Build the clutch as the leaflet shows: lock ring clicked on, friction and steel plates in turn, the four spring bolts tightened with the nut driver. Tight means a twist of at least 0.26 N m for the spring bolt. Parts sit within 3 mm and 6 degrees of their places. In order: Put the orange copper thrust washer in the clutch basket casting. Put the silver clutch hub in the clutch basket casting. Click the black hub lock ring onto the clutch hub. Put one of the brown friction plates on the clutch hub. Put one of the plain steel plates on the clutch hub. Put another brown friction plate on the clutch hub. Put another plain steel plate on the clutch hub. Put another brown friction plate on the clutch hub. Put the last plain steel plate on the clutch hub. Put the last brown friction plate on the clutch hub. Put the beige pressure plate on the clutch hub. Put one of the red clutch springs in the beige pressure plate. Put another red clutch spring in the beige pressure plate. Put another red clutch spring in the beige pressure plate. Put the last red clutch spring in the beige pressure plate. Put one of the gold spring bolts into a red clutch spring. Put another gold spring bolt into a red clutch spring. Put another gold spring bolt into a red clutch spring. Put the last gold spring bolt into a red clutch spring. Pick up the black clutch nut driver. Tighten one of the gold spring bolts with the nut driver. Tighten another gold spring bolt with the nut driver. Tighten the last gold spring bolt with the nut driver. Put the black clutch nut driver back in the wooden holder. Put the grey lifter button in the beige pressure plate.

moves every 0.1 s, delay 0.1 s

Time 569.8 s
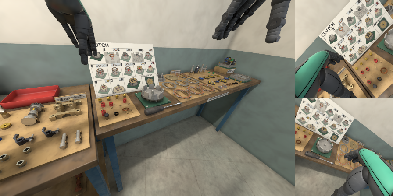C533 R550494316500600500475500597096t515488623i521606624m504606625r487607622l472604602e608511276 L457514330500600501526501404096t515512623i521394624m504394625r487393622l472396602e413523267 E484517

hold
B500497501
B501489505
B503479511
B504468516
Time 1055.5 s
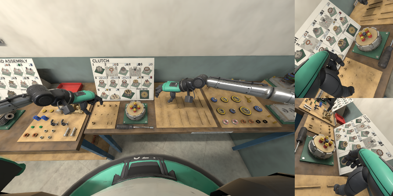C551 R522612343483598508411481541060t515509624i521584625m504584625r487585621l473587609e614545278 L430608323501600500445500417040t515491625i515416625m506456574r490460566l479461559e371536236 E497551

hold
R500500500
hold
hold
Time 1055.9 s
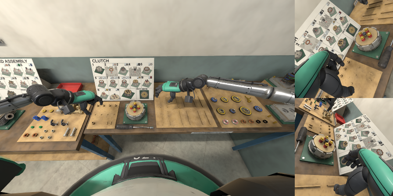C551 R522612343483598508411481541060t515509624i521584625m504584625r487585621l473587609e614545278 L430609323500600500445500417040t515491625i515416625m506456574r490460566l478461560e371536236 E497551

hold
hold
hold
hold
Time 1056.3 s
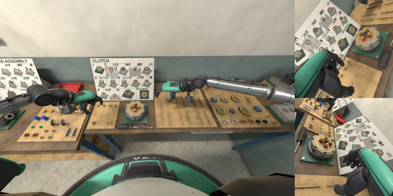C551 R522612343483598508411481541060t515509624i521584625m504584625r487585621l473587609e614545278 L430609323500600500445500417040t515491625i515416625m506456574r490460566l478461560e371536236 E497551

hold
hold
hold
hold
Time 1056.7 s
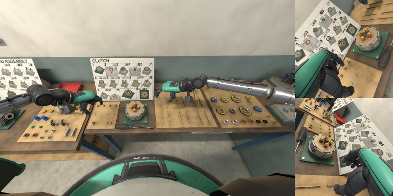C551 R522612343483598508411481541060t515509624i521584625m504584625r487585621l473587609e614545278 L430609323500600500445500417040t515491625i515416625m506456574r490460566l478461560e371536236 E497551

done
